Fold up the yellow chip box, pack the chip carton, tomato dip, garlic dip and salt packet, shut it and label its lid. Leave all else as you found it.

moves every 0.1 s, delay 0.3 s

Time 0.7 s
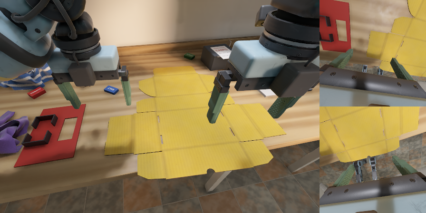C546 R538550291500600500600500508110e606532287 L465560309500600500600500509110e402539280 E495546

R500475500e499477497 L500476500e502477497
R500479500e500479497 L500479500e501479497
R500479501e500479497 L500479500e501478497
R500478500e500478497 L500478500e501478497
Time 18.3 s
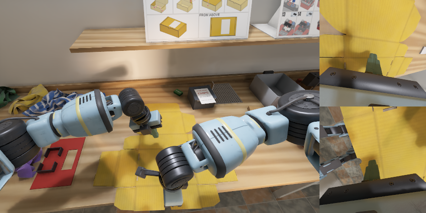C546 R507636281500600500496500600000e579560298 L496628332535594505594465499000e410576291 E500546

hold
L500501500
L500503500
L500506500
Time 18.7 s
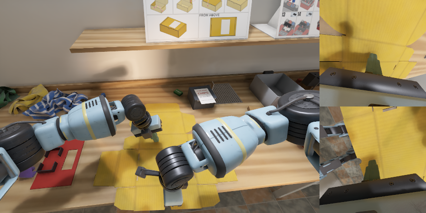C546 R507636282500600501496499600000e579560298 L496636332535594501594465504000e412579290 E500546

L500507500
L500506500
L500506500
L500507500
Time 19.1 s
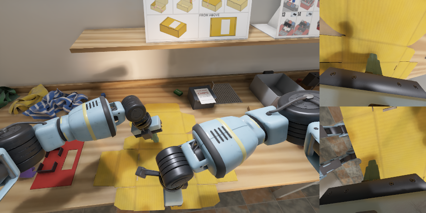C546 R507636282500600501496499600000e579560298 L496637332535594502594465504000e412579290 E500546

L500507500
L500508500
L500509500
L500509500
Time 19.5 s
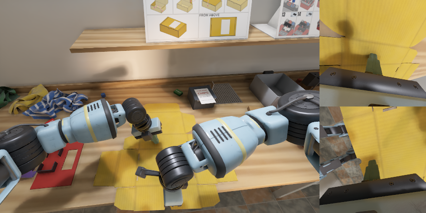C546 R507636282500600501496499600000e579560299 L496640332535594502594465504000e412580290 E500546

hold
L500509500
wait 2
L499510503
L497511509
L495512515
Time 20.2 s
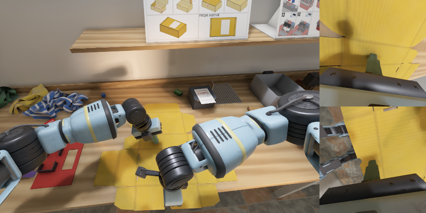C546 R507636282500600501496499600000e579560299 L496640332535594502594465504000e412581290 E500546

L494512518
L492513518
L492513518
R500500502 L491513519
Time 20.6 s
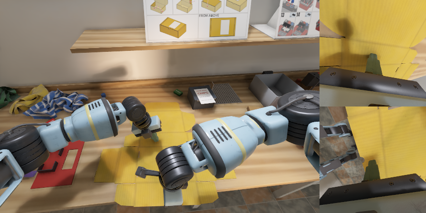C546 R507636282500600501496499600000e579560299 L496640336536593501593464504000e414581291 E500546

L491513518
L490514518
L490515519
L489515519
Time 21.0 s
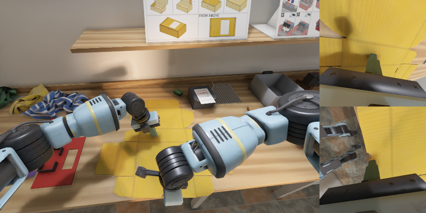C546 R507636282500600501496499600000e579560299 L494640342536593501593464504000e416580292 E500546

L489515519
L490515514
L492514507
L494514502
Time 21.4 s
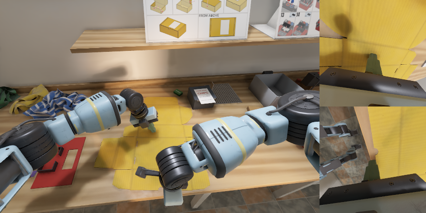C546 R507636282500600501496499600000e579560299 L492640348536593501593464503000e419579293 E500546

hold
L494514501
hold
hold
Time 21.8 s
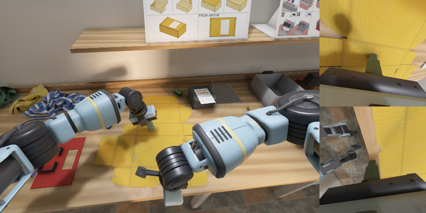C546 R507636282500600501496499600000e579560299 L491640350536593501593464503000e420579293 E500546

R498507500499503500500
R496513499499505500500 L494515501
R496511499500503500500
R498507501
R500505502
